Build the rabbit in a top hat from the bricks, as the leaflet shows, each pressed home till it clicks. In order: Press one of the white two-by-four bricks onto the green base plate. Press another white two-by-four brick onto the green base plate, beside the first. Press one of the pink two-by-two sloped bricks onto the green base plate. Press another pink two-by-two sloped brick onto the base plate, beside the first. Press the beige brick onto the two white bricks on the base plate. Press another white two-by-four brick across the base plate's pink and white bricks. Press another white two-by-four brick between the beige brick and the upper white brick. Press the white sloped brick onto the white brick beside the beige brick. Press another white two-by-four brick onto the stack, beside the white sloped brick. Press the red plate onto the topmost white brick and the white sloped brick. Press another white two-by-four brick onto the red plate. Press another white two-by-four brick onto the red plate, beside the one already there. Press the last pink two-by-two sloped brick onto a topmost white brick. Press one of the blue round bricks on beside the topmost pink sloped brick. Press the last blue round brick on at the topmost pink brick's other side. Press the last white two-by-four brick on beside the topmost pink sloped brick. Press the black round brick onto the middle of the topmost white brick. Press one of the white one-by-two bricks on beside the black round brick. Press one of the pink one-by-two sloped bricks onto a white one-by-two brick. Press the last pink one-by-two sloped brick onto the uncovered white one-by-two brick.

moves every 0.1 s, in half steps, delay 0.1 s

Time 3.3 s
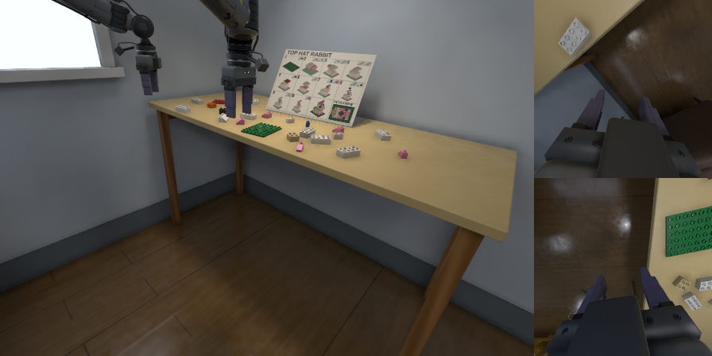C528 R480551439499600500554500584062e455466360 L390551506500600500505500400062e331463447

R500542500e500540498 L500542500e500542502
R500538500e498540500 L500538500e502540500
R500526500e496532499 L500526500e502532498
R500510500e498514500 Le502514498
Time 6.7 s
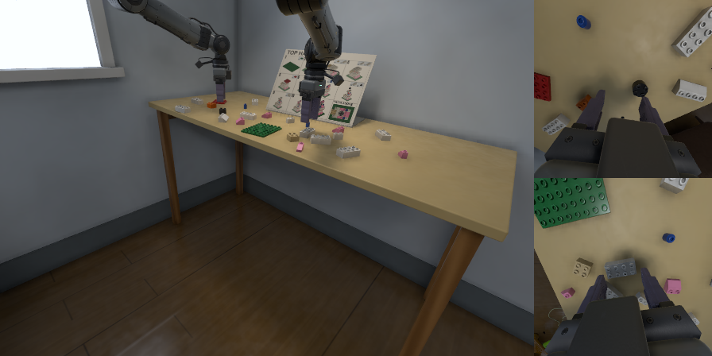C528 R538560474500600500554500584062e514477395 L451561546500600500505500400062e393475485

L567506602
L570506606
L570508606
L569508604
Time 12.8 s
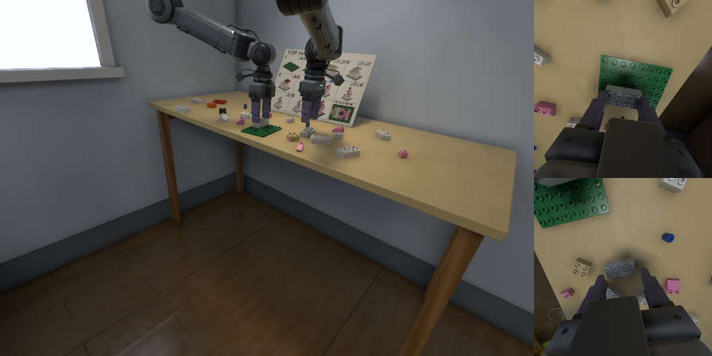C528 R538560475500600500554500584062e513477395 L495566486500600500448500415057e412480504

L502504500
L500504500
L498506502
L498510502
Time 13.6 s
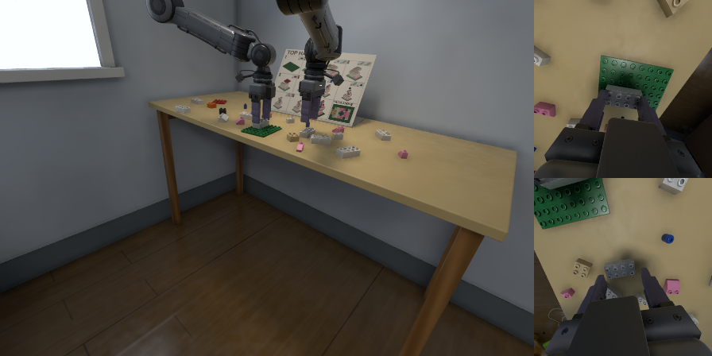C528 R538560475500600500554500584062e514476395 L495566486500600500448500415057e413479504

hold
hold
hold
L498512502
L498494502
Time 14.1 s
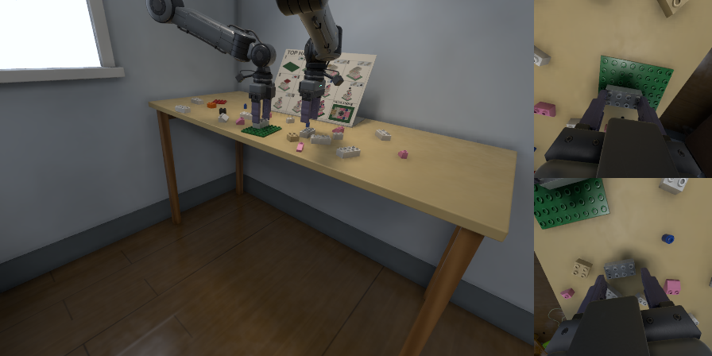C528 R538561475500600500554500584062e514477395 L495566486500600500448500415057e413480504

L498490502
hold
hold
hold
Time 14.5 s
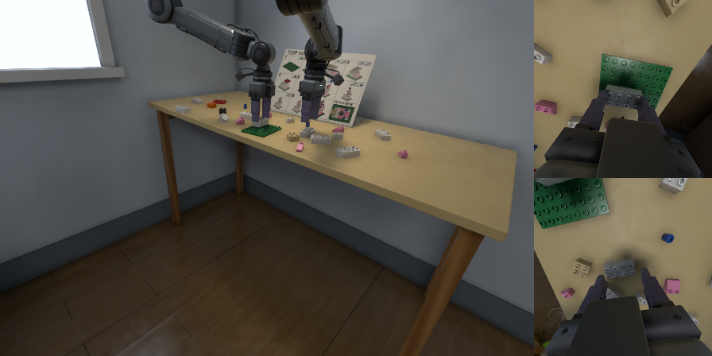C528 R538560475500600500554500584062e513477395 L495565486500600500448500415057e412480504

L502504500
L502508500
L500508500
L498506500
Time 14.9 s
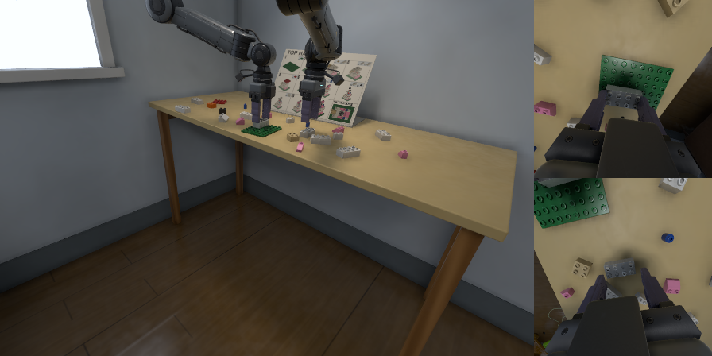C528 R538560475500600500554500584062e514477395 L495566486500600500448500415057e413480504

L498510502
L500514502
L498522502
L498528502
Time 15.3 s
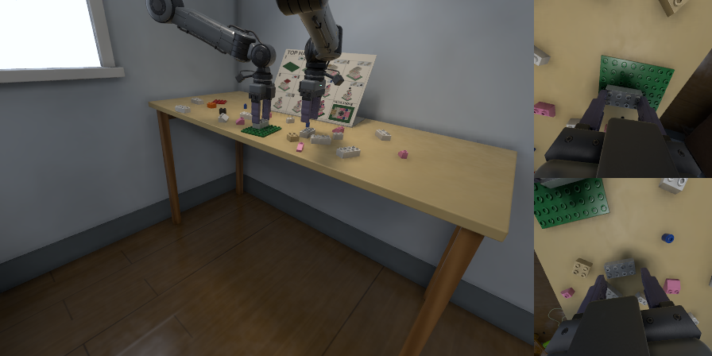C528 R538560475500600500554500584062e514477395 L495567486500600500448500415057e413480504

L498526502
hold
hold
R499518494 L498514502
R497536487 L498504500
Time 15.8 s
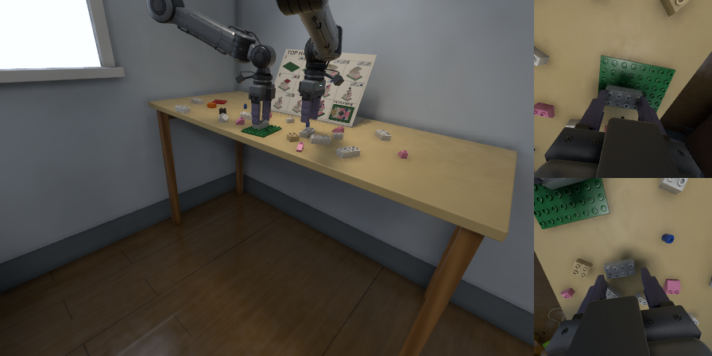C528 R538561475500600500554500584062e514477395 L495567486500600500448500415057e413480504

R496532489 L498502500
R499520496 L500500500
R500514500
R500512500500500500460 L500500500500500500510
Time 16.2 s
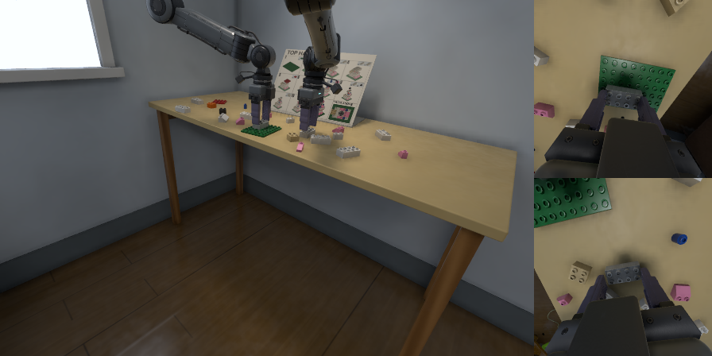C528 R537567473500600500554500584062e517476394 L495567486500600500448500415057e413480504

R500506500500500500460 L500500500500500500506
R500502500500500500460
hold
hold
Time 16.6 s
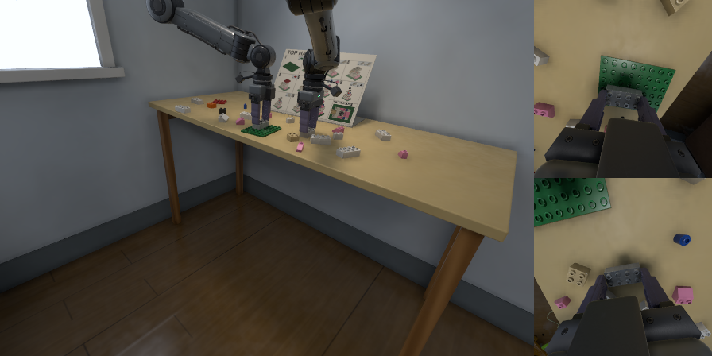C528 R537568473500600500554500584062e518476395 L495567486500600500448500415057e413480504

R500500500500500500460
R500498500500500500490 L500498502
R498480500500500500490 L499480504
R496466501500500500490 L502464513500500500483
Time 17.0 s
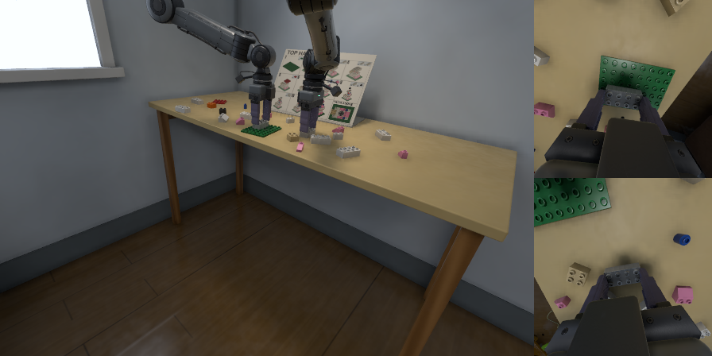C528 R537568473500600500554500584056e518476395 L495567486500600500448500415063e413480504

R498476502 L505470546500502500500
L509486586500504500500
L512496613500506500500
R495496503 L514500623500506500500
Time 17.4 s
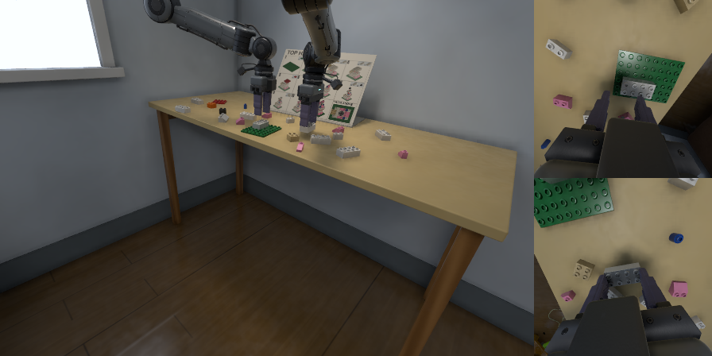C528 R537563473500600500554500584056e515476394 L497561497500600500446500416046e411479505

R470480508 L514504623500508500500
R440468514 L512508613500508500500e533500517
R410476520 L508514581500506500500
R395490523500498500500 L505518544500504500500
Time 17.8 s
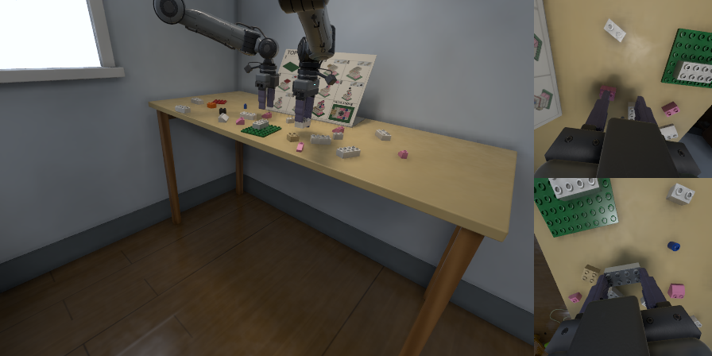C528 R530559475500600500554500584056e513476393 L500562523500600500442500419046e416479508

R395498525 L502514519
R407502524500498500500 L501504506
R434510515 L500500502
R462516508500498502500
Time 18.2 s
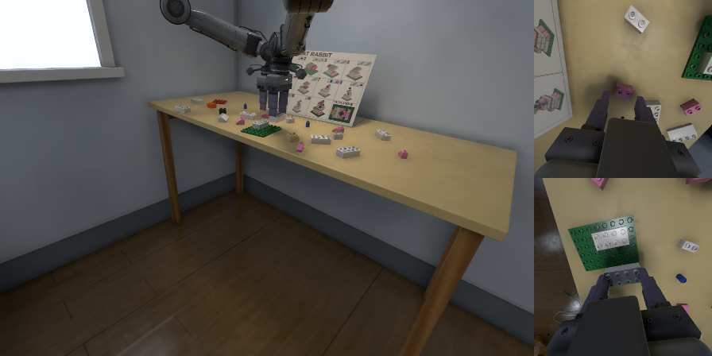C528 R508558481501600500553500585056e517477396 L501565529500600499440499420046e419479510

R483510505
hold
hold
hold
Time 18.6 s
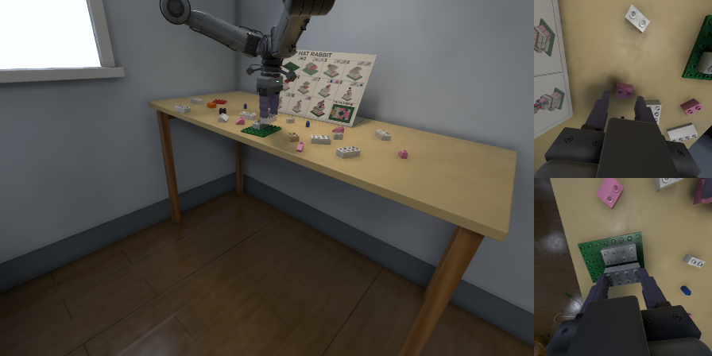C528 R502560482500600500552500585056e517477398 L501565530500600500440500420046e419479510

hold
hold
R498502498
hold
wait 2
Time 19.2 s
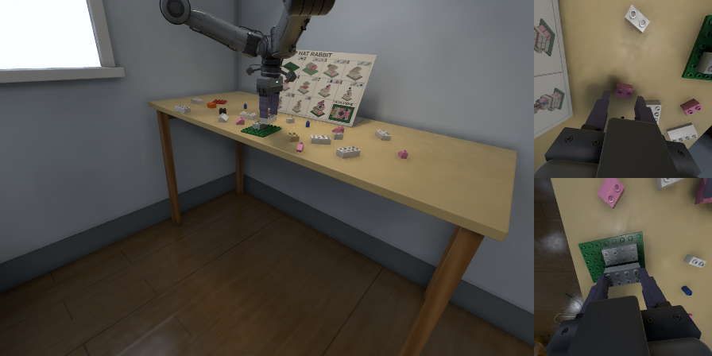C528 R502560482500600500552500585056e517477398 L501565529500600500440500420046e419479510

R498508500
R498516500
R500518502
R500516502
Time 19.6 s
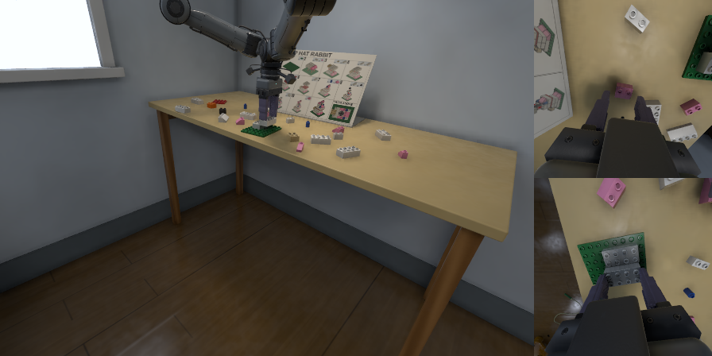C528 R502563482500600499552501585056e518477399 L501565529500600500440500420046e419479510

R498514502
R498512500
R500514500
R500518498
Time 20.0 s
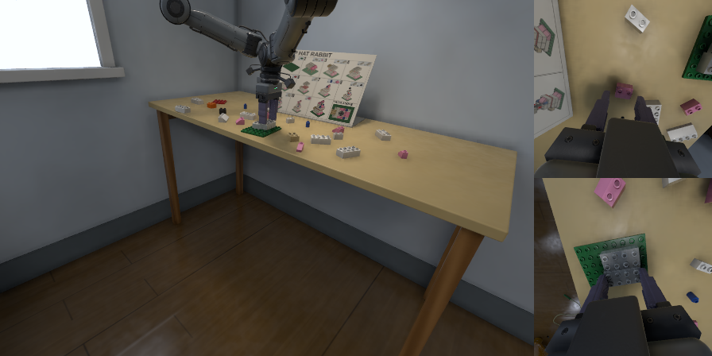C528 R502566482500600500552500585056e518477400 L501565529500600500440500420046e419479510

R500524498
R500532498
hold
hold
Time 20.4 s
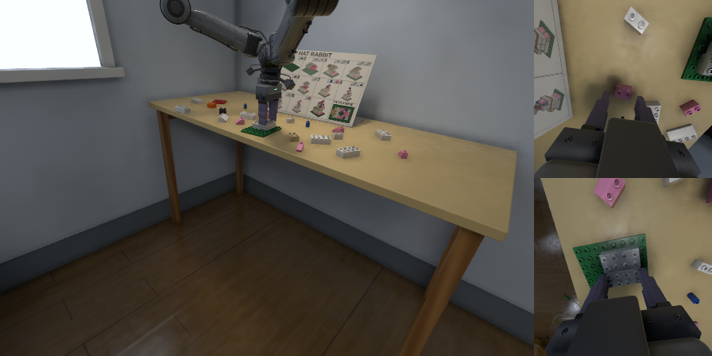C528 R501566482500600500552500585056e519477401 L501565529500600499440500420046e419479510

hold
R500512498
R500498498
R500494498
R500494500
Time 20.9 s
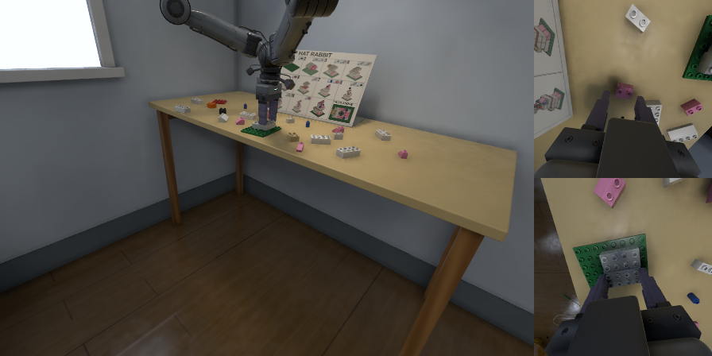C528 R501566482500600500552500585056e519478400 L500565530500600500440500420046e419479510

R500500502
R499504504 L500500500
R500504500
R500506498
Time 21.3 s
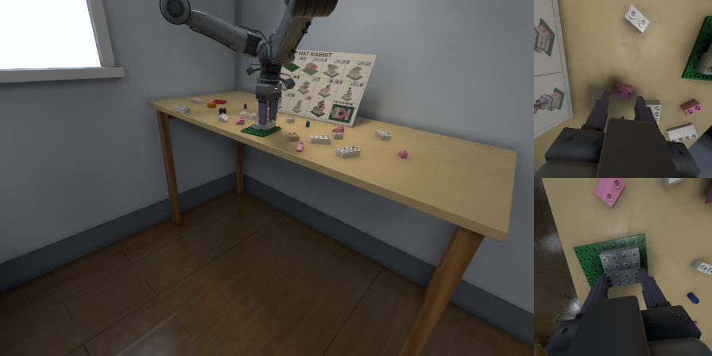C528 R501566482500600500552500585056e518478400 L501565529500600500440500420046e419479510

R500510498
R500516498
R500524498
R500532498
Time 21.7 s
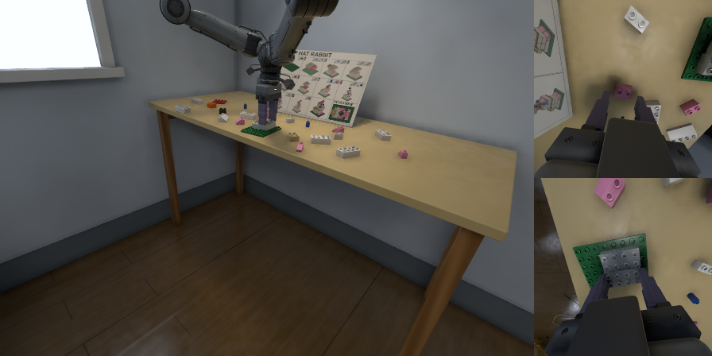C528 R501566482500600500552500585056e519477401 L501565529500600499440500420046e419479510

hold
hold
hold
R500512498
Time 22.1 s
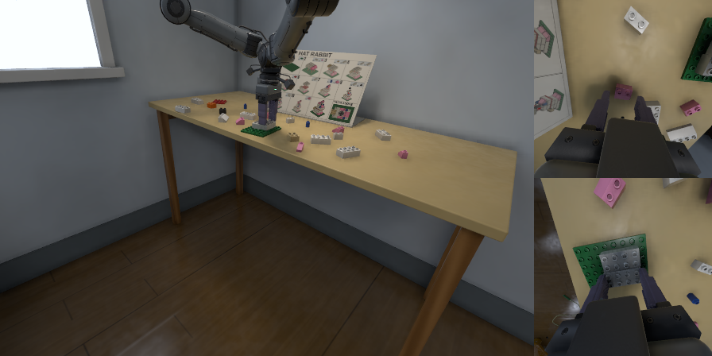C528 R501566482500600500552500585056e519477401 L501565529500600499440500420046e419479510

R502494498
R502490498
hold
hold
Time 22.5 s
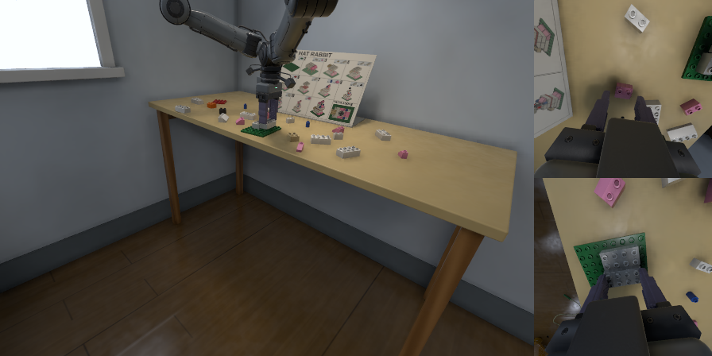C528 R502565482500600500552500585056e519478400 L501565529500600499440500420046e419479510

hold
R498500502
R500502502
R500504502
R498506502
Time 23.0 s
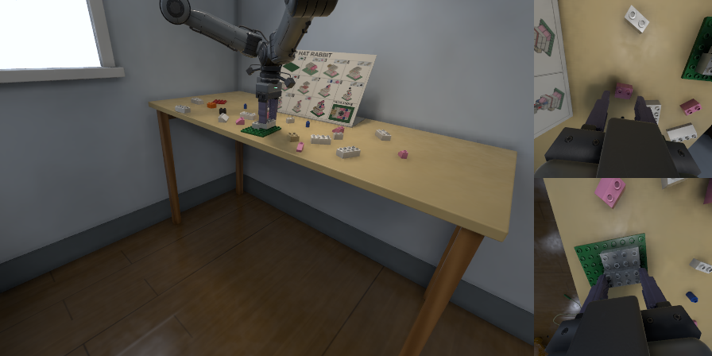C528 R501565482500600500552501585056e518477400 L501565529500600500440500420046e419479510

R498506502
R502508500
R502510498
R500516498
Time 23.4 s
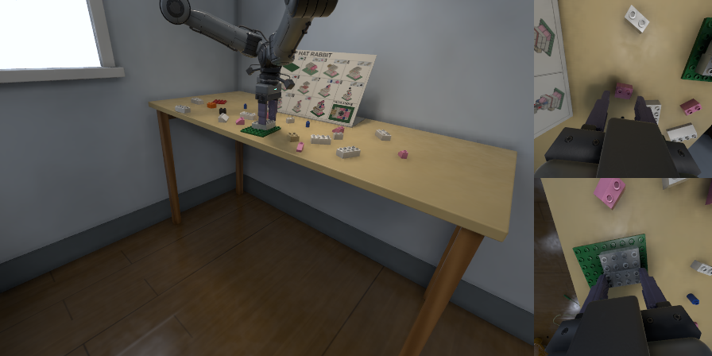C528 R501566482500600500552500585056e519478401 L501565529500600500440500420046e419479510

R500524498
R501532496
hold
hold
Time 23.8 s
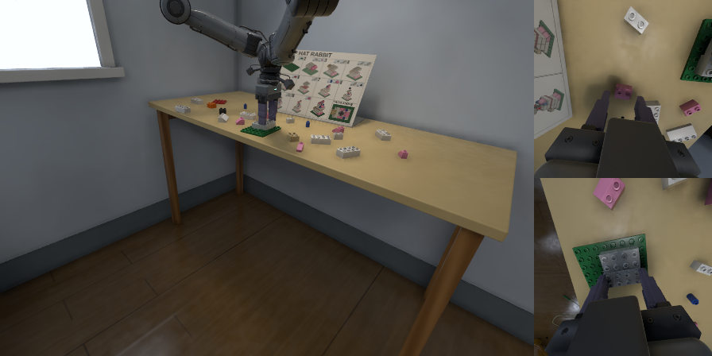C528 R501566482500600500552500585056e519477401 L501565529500600499440500420046e419479510

hold
R500512498
R500494498
R502490498
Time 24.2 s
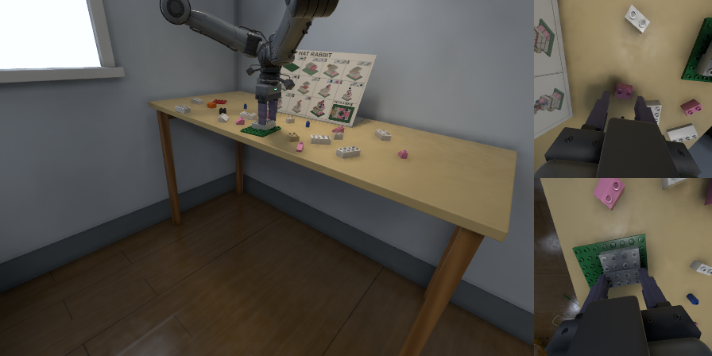C528 R501566483500600500552500585056e519478401 L501565530500600500440500420046e419479510

hold
R500498500
hold
hold
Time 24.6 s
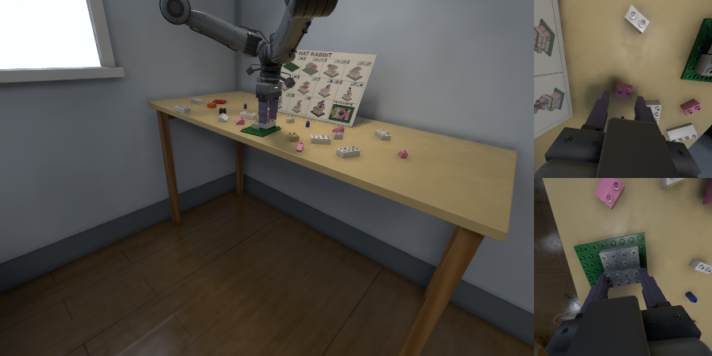C528 R501565482500600500552500585056e518478400 L501565529500600500440500420046e419479510

hold
R498504502
R497508504
R497508504
R502508500
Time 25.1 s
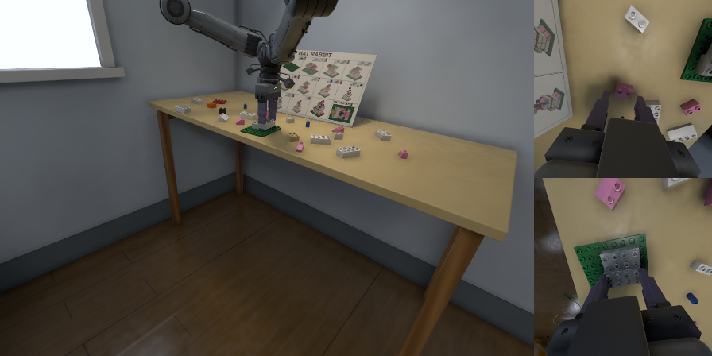C528 R501566483500600500552500585056e519478401 L501565529500600500440500420046e419479510

R500510498
R500516498
R500524498
R501532496
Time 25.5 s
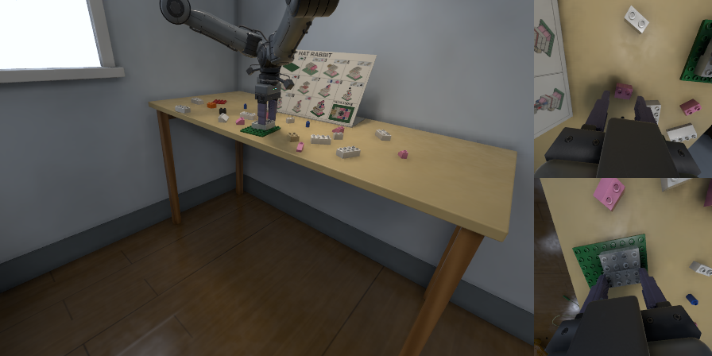C528 R501566483500600500552500585056e519478401 L501565529500600499440500420046e419479510

hold
hold
R501512496
R500494498
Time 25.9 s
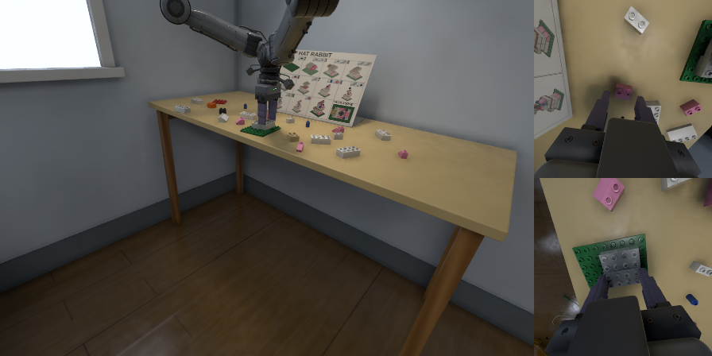C528 R501566483500600500552500585056e519478402 L501565529500600500440500420046e419479510

R500490498
hold
hold
hold
hold
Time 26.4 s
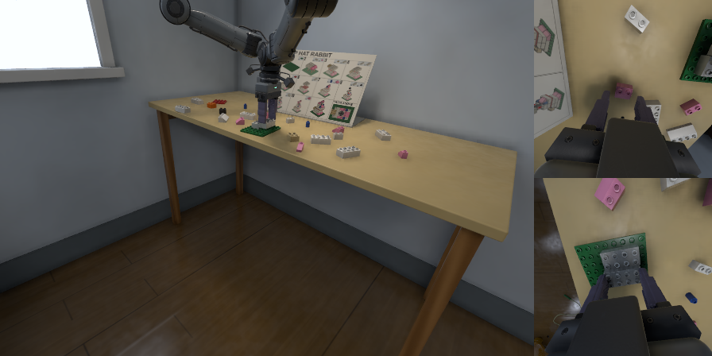C528 R501565483500600500552501585056e519478401 L501565529500600500440500420046e419479510

R502502502
R499504504
R497506504
R500508500
R502508498
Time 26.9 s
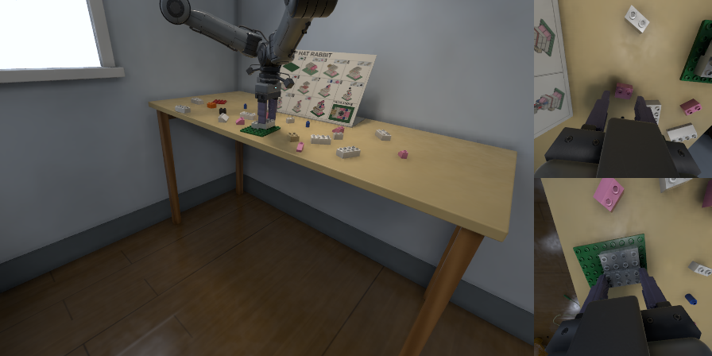C528 R501566483500600500552500585056e519478402 L501565529500600500440500420046e419479510

R500510498
R500514498
R500522498
R500528498
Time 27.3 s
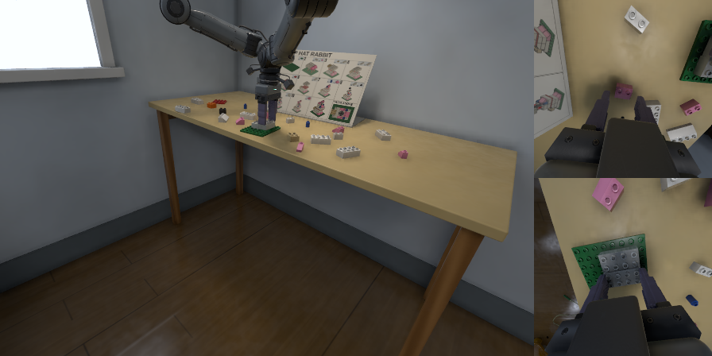C528 R501567483500600500552500585056e519478402 L501565529500600499440500420046e419479510

R500526498
hold
hold
R500514498 L498516502
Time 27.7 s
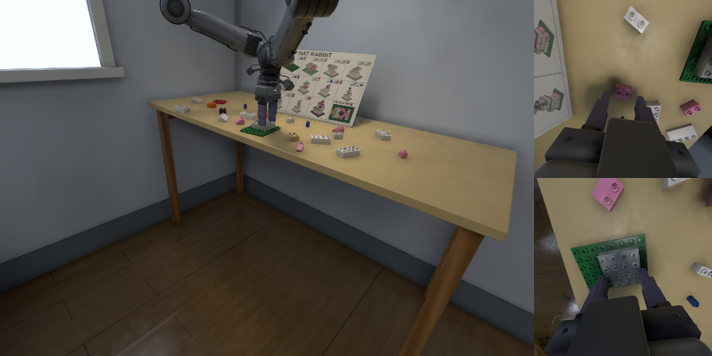C528 R501567483500600500552500585056e519478402 L501565529500600499440500420046e419479510

R500504498 L498532500
R500500498 L498530500
R500500500500500500510 L500520498500500500460
R500500500500500500506 L502510500500500500460
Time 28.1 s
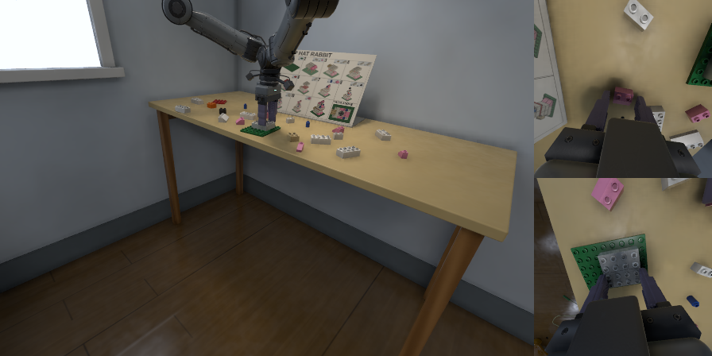C528 R501567483500600500552500585056e519478402 L500571529500600499440499420046e420479512

L500502500500500500460
hold
hold
L500500500500500500468
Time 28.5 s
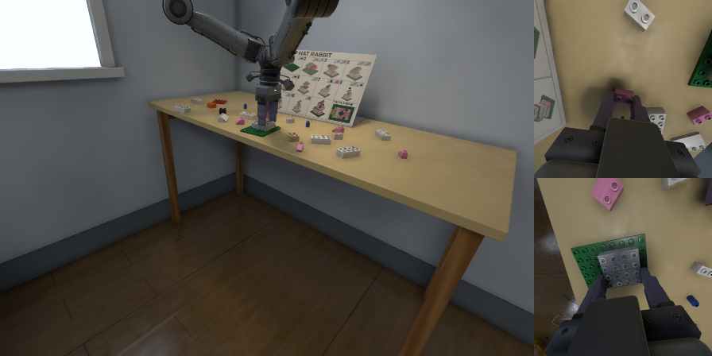C528 R501567483500600500552500585062e519478402 L500571529500600500440500420031e421479512

R500498500 L500496500
R502480500 L500478498
R510464500500504500460 L501462496
R544470503500514500460 L501472496
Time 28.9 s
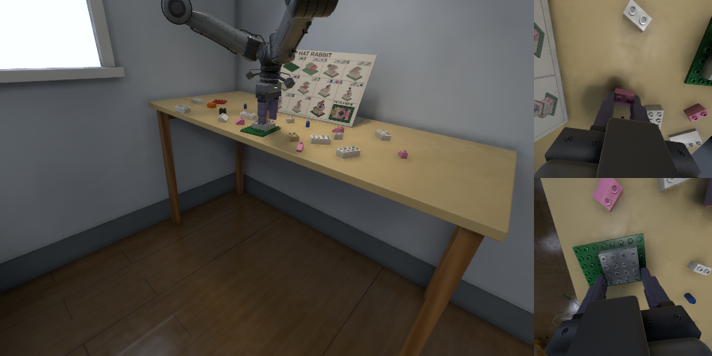C528 R501564483500600500552500585056e519478401 L500568529500600500440500420031e420479511

R582484509500526500469
R609494514500540500500 L502500500
R622500515500550500500 L501496496500496500500
R624502513500552500500 L496482460500474500500
